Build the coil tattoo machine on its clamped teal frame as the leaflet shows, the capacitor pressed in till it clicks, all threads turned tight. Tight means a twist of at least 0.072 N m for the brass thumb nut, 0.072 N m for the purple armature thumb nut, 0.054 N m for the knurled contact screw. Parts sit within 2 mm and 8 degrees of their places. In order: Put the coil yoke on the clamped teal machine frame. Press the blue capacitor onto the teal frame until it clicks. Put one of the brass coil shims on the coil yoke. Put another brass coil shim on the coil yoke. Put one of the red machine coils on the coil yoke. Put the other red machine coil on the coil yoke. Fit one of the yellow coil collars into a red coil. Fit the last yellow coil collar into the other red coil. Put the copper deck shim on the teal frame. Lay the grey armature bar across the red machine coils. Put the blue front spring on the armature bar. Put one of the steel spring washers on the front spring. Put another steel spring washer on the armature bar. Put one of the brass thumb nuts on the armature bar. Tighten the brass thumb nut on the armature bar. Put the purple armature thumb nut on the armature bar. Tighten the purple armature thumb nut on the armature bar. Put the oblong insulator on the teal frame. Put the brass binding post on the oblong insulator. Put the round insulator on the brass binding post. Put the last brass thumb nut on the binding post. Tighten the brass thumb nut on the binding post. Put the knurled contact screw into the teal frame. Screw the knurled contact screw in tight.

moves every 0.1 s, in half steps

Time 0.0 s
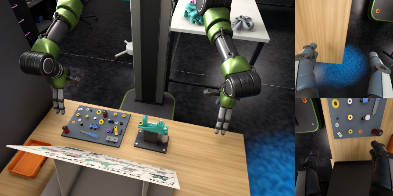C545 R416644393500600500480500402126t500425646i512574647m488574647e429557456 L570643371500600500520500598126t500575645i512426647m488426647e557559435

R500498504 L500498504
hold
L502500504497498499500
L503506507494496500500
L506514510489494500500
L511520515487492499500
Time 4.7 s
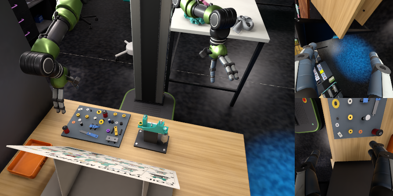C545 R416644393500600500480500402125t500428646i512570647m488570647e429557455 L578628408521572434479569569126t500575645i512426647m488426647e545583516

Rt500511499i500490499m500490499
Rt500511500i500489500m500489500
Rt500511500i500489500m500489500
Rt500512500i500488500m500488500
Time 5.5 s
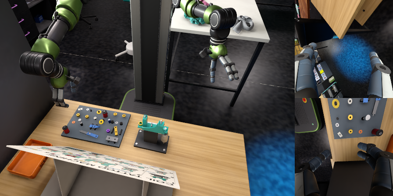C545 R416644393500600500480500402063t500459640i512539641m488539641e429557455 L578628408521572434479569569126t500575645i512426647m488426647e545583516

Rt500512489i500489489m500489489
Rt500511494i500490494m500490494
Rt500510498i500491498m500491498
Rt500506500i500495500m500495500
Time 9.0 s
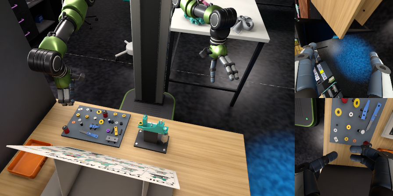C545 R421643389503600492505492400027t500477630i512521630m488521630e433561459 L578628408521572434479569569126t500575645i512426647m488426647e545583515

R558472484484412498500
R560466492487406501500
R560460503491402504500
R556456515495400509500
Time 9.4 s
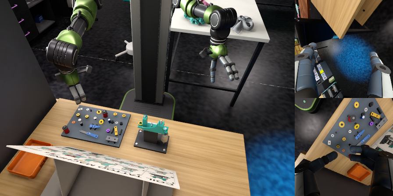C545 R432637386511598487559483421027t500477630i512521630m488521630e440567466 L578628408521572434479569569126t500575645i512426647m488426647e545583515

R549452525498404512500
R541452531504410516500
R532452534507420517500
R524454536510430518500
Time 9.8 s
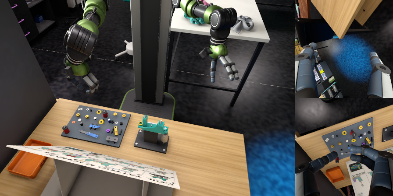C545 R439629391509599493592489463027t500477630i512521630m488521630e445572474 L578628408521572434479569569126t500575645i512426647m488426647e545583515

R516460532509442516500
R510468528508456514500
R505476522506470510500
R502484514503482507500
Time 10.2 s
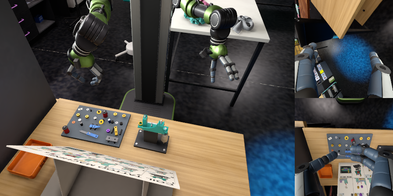C545 R441624395502600499599498489027t500477630i512521630m488521630e447575479 L578628408521572434479569569126t500575645i512426647m488426647e545583515

hold
hold
hold
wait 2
R500500504
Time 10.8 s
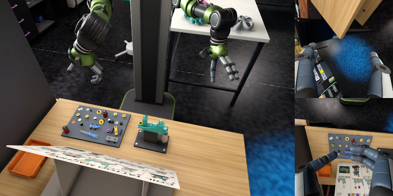C545 R441622396500600500600500494027t500477630i512521630m488521630e447575480 L578628408521572434479569569126t500575645i512426647m488426647e545583515

R500498504
hold
hold
hold
B501500500
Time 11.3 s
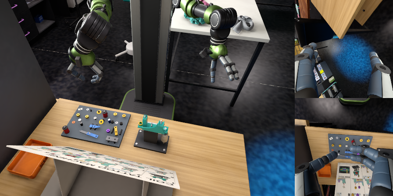C545 R441622396500600500600500494027t500477630i512521630m488521630e447575481 L578628408521572434479569569126t500575645i512426647m488426647e545583515

B507503500
B518507500
B531511500
B541514500
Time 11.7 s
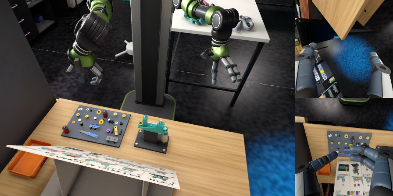C545 R442622393500600499600500494027t500477630i512521630m488521630e448575473 L579627405521571433479570568126t500575645i512426647m488426647e546583508

B547517500
B549518500
B546517500
B538514500
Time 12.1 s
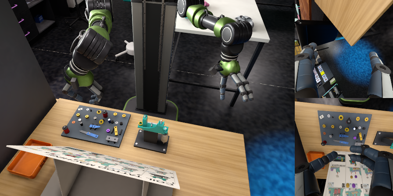C545 R445623369500600500600500494027t500477630i512521630m488521630e452575452 L582628381521572434479569569126t500575645i512426647m488426647e549583487

B527510499
B514505500
hold
hold
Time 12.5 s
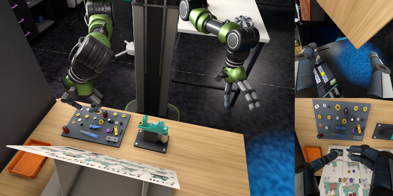C545 R447622360500600500600500494027t500477630i512521630m488521630e453576445 L584628372521572434479569569126t500575645i512426647m488426647e550583480

hold
hold
hold
R500502496
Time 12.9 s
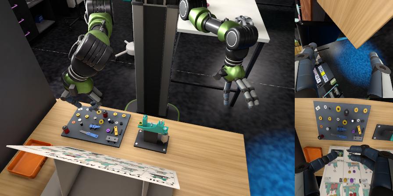C545 R447622360500600500600500494027t500477630i512521630m488521630e453575444 L584628372521572434479570569126t500575645i512426647m488426647e550583479

hold
hold
hold
hold
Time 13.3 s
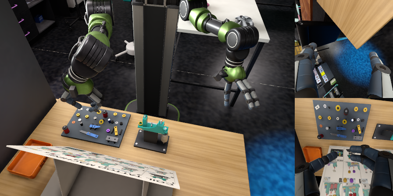C545 R447622360500600500600500494027t500477630i512521630m488521630e453575445 L584628372521572434479569569126t500575645i512426647m488426647e550583479

hold
hold
R510520498500474500500t500504500i500496500m500496500
R520542496499448503500t500505498i500497499m500497499
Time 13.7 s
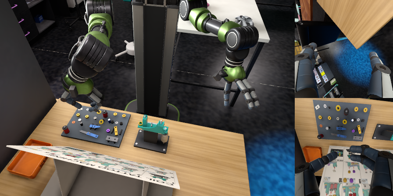C545 R447623360500600500600500497026t500478630i512521630m488521630e453575445 L584628372521572434479569569126t500575645i512426647m488426647e550583479

R529560497500422504500t500503500i500497500m500497500
R533566495498412505500t500505498i500496499m500496499
R533568497497408503500t500510495i500492497m500492497
R533570495497408503500t500502499i500499500m500499500
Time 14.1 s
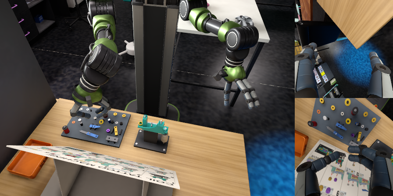C545 R452634359498600500590502543014t500485627i512516629m488516629e453578452 L584628372521572434479570569126t500575645i512426647m488426647e550583479

R534574492494406502500t500497502i500502501m500502501
R536580492494404502500i500504502m500504502
R538582493494404500500
R536578494494408500500
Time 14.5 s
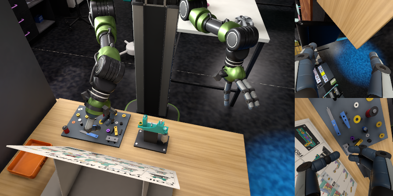C545 R458647357497600497554504584018t500482629i512517630m488517630e453580458 L584628372521572434479569569126t500575645i512426647m488426647e550583479

R528566495494426500500
R518554497496450500500
R508532499496474500500
R503516501497488499500
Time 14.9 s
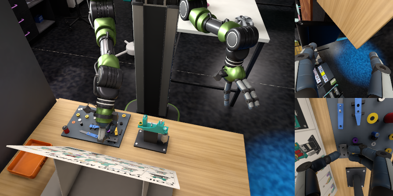C545 R462657356498600494523506597018t500482629i512517630m488517630e452581459 L584628372521572434479569569126t500575645i512426647m488426647e550583479

hold
hold
hold
hold
hold
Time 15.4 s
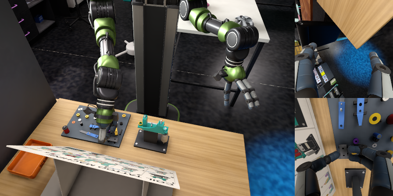C545 R462657356499600493521507598018t500482629i512517630m488517630e452581459 L584628372521572434479569569126t500575645i512426647m488426647e550583479

R500512500
R502524499
R502528499
R502522499
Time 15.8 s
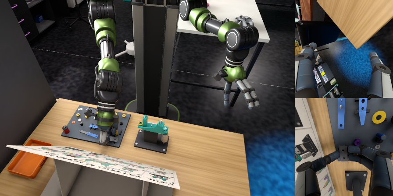C545 R463661356499600493521507598018t500482629i512517630m488517630e452580458 L584628372521572434479569569126t500575645i512426647m488426647e550583479

hold
R499506503
R499500503
Rt500504500i500496500m500496500
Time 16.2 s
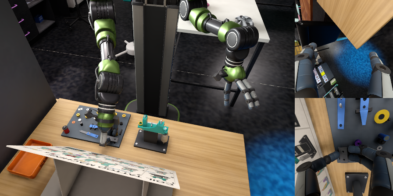C545 R463662356499600493521507598018t500482629i512517630m488517630e452580457 L584628372521572434479569569126t500575645i512426647m488426647e550583479

Rt500505500
Ri500495500m500495500
Rt500501500i500499500m500499500
Rt500503498i500498499m500498499
Rt500505497i500496498m500496498
Rt500506496
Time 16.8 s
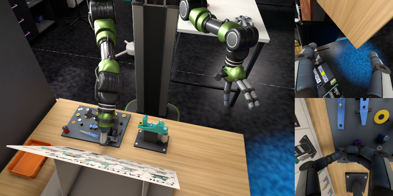C545 R463662356499600493521507598011t500486629i512514630m488514630e452580457 L584628372521572434479569569126t500575645i512426647m488426647e550583479

Ri500495498m500495498
hold
hold
R499494503
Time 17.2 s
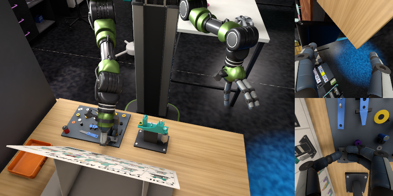C545 R463662356499600493521507598011t500486629i512514630m488514630e452580457 L584628372521572434479569569126t500575645i512426647m488426647e550583479

R499486503
R499462503
R501434502
R509398501
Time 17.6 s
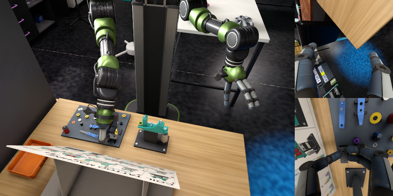C545 R463655356499600493521507598011t500486629i512514631m488514631e452581459 L584628372521572434479569569126t500575645i512426647m488426647e550583479

R522374502
R546366502498502501500
R573372504496502502500
R601390503493502503500
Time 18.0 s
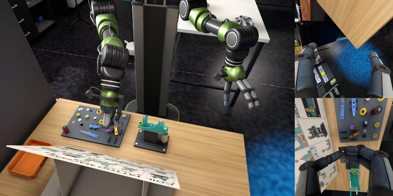C545 R471634356498600491522509597011t500486629i512514631m488514631e453581461 L584628372521572434479570569126t500575645i512426647m488426647e550583479

R621410504491502504500
R632430505489502505500
R634444505488502503500
R616470503490502502500
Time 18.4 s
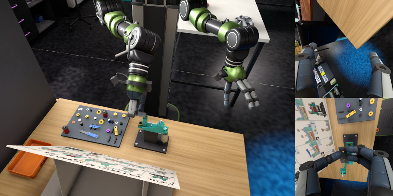C545 R490623356496599486522515596011t500486629i512514631m488514631e460580459 L584628372521572434479569569126t500575645i512426647m488426647e550583479

R590496503492502501500
R558520504
R536534502
R519544503
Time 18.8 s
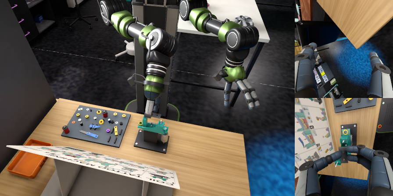C545 R503625356494598482523518596011t500486629i512514631m488514631e465578456 L584628372521572434479569569126t500575645i512426647m488426647e550583479

R510546502
R503546503
R501542502
R499528503
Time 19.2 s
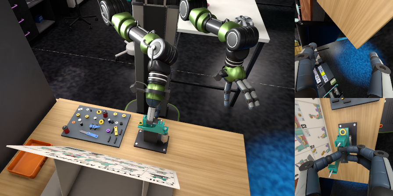C545 R504633356495598483523518596011t500486629i512514631m488514631e465578456 L584628372521572434479569569126t500575645i512426647m488426647e550583479

hold
hold
hold
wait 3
R499502498502500499500
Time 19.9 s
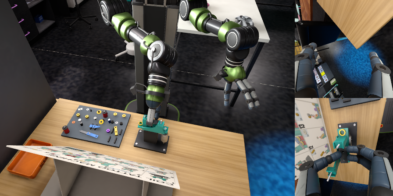C545 R504634356495598482523518596011t500486629i512514631m488514631e465578456 L584628372521572434479569569126t500575645i512426647m488426647e550583479

R498504496506498498500
R498506496
R500504500
R499506503
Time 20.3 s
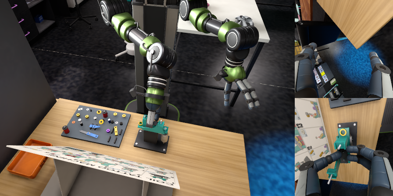C545 R504635355496599485522516596011t500486629i512514631m488514631e465578455 L584628372521572434479569569126t500575645i512426647m488426647e550583479

R499506503
hold
hold
Rt500506498i500494497m500494497
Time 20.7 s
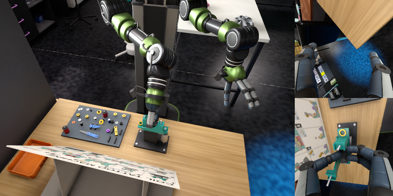C545 R504636355496599485522516596011t500486629i512514631m488514631e465578455 L584628372521572434479569569126t500575645i512426647m488426647e550583479

hold
hold
Rt500503498i500497498m500497498
Rt500500499i500499500m500499500
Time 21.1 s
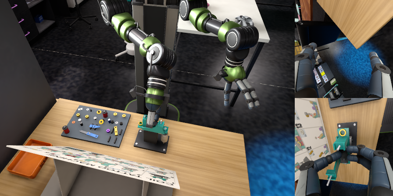C545 R504636355496599485522516596010t500487629i512514631m488514631e465578455 L584628372521572434479569569126t500575645i512426647m488426647e550583479

Rt500498499i500502500m500502500
hold
Ri500502500m500502500
Rt500498501
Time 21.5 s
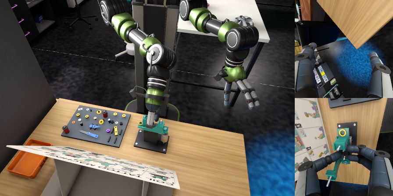C545 R504636355496599485522516596013t500486628i512516631m488516631e465578455 L584628372521572434479569569126t500575645i512426647m488426647e550583479

R499494503t500498501
R499488503t500498501
R499486503t500498501
hold
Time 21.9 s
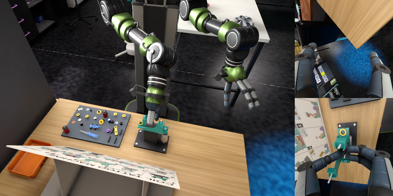C545 R504635355496599485522516596015t500484629i512516631m488516631e465578455 L584628372521572434479569569126t500575645i512426647m488426647e550583479

hold
hold
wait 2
R497468503i500499499m500499499
R490440506499504498500t500503499i500497499m500497499
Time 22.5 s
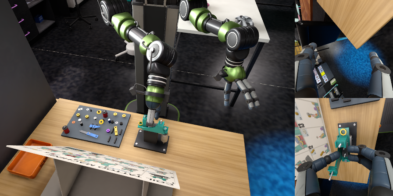C545 R504632356496599485522516596015t500483629i512516630m488516630e465578455 L584628372521572434479569569126t500575645i512426647m488426647e550583479

R455432523498514494500t500500501i500499500m500499500
R418452543496524491500t500503499i500498499m500498499
R384490559495534487500t500502501i500498501m500498501
R370524567493538483500t500502499i500499499m500499499
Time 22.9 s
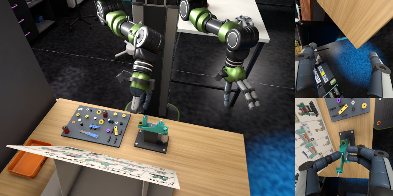C545 R491626362499598483537516592010t500486629i512513630m488513630e459581462 L584628372521572434479569569126t500575645i512426647m488426647e550583479

R364546570493540483500t500501501i500499501m500499501
R366554569493540483500
R375560563492540486500
R388562558492536486500
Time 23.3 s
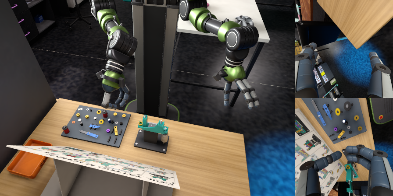C545 R469635373505597478558515580009t500487630i512513631m488513631e449584479 L584628372521572434479570569126t500575645i512426647m488426647e550583479

R417560545494528490500
R444554532497518493500
R468550518
R480550510
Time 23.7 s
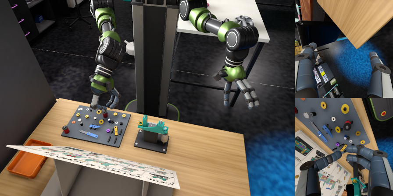C545 R459644378507597476567514573009t500487630i512513631m488513631e447584487 L584628372521572434479569569126t500575645i512426647m488426647e550583479

R488550507
R492550508
R498548505
R499544503
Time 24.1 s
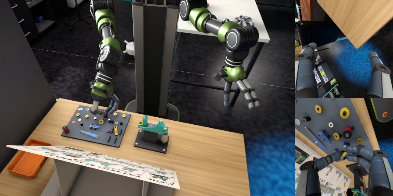C545 R458653378507597476567514573009t500487630i512513631m488513631e447584487 L584628372521572434479569569126t500575645i512426647m488426647e550583479

R499530503
hold
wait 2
R501498502
hold
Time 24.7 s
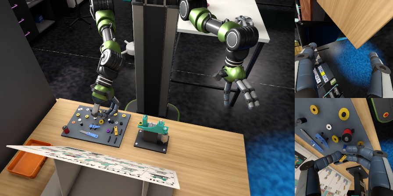C545 R458656378507597476567514573009t500487630i512513631m488513631e447584486 L584628372521572434479569569126t500575645i512426647m488426647e550583479

hold
hold
R500512500499500503500
R500524500
R500528500
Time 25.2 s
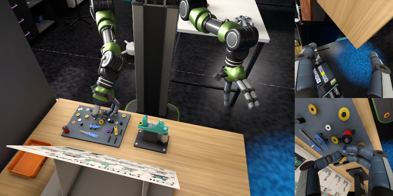C545 R458658378506597476567515573009t500487630i512513631m488513631e447584486 L584628372521572434479569569126t500575645i512426647m488426647e550583479

R500522500
hold
R501504502
hold
Rt500505500i500495500m500495500
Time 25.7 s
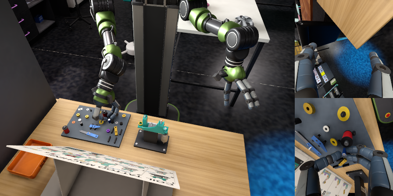C545 R458660378505597475567515573009t500487630i512513631m488513631e447584485 L584628372521572434479569569126t500575645i512426647m488426647e550583479

R499500503
Rt500505500i500494500m500494500
Rt500505500i500494500m500494500
Rt500502498i500499498m500498498
